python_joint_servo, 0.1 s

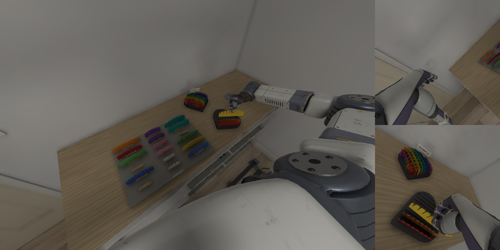R joints 49 81 -68 91 57 -48 44, 514 -552 130, -10 -3 -99, 93 -36 -9, 0, tips 16 41 124, 22 54 122, 5 53 124, -10 41 67, -21 38 63. L joints -51 79 97 111 93 -99 10, 357 512 489, 0 0 -100, -100 0 0, 96, tips 15 12 123, 21 -106 124, 4 -106 125, -13 -107 122, -28 -104 102. Torso joints 830. Base. Head -26 50. Camera 119 -35 687, 57 -28 -77, -44 -90 0
right.servo_j([0.856, 1.408, -1.189, 1.591, 1.002, -0.834, 0.764])
right.gripper.move(0.000)
right.move_thumb(0.016, 0.041, 0.124)
right.move_index(0.022, 0.054, 0.122)
right.move_middle(0.005, 0.053, 0.124)
right.move_ring(-0.010, 0.041, 0.067)
right.move_little(-0.021, 0.038, 0.063)
left.servo_j([-0.885, 1.377, 1.699, 1.933, 1.624, -1.730, 0.172])
left.gripper.move(0.096)
left.move_thumb(0.015, 0.012, 0.123)
left.move_index(0.021, -0.106, 0.124)
left.move_middle(0.004, -0.106, 0.125)
left.move_ring(-0.013, -0.107, 0.122)
left.move_little(-0.028, -0.104, 0.102)
torso.move(0.830)
base.move(0.000, 0.000, 0.000)
head.move(-0.460, 0.879)

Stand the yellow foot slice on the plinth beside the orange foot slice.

right.servo_j([0.910, 1.402, -1.248, 1.550, 1.021, -0.820, 0.744])
right.move_thumb(0.017, 0.051, 0.120)
right.move_index(0.021, 0.047, 0.119)
right.move_middle(0.005, 0.047, 0.121)
right.move_ring(-0.011, 0.040, 0.067)
left.servo_j([-0.886, 1.374, 1.697, 1.935, 1.624, -1.727, 0.171])
torso.move(0.831)
head.move(-0.459, 0.879)
